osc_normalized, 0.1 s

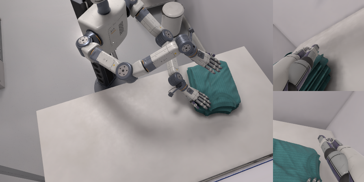R 693 17 339, 0 14 -99, 95 30 4, 29, tips 56 104 74, 27 143 96, 4 154 102, -18 145 97, -40 123 85. L 763 -54 15, 38 -1 -92, -92 2 -38, 30, tips 55 -104 74, 27 -144 97, 5 -153 102, -18 -145 97, -40 -123 85. Base. Camera 810 -722 1333, -29 37 -89, 83 56 -4

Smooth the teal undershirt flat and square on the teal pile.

[0.000, 0.000, 0.000, 0.000, 0.000, 0.000, 0.38, 0.000, 0.000, 0.000, 0.000, 0.000, 0.000, 0.000, 0.000, 0.000, 0.000, 0.000, 0.000, 0.000, 0.000, 0.000, 0.000, 0.000, -0.019, 0.000, 0.000, 0.000, 0.38, 0.000, 0.000, 0.000, 0.000, 0.000, 0.000, 0.000, 0.000, 0.000, 0.000, 0.000, 0.000, 0.000, 0.000, 0.000, 0.000, 0.000, 0.000]
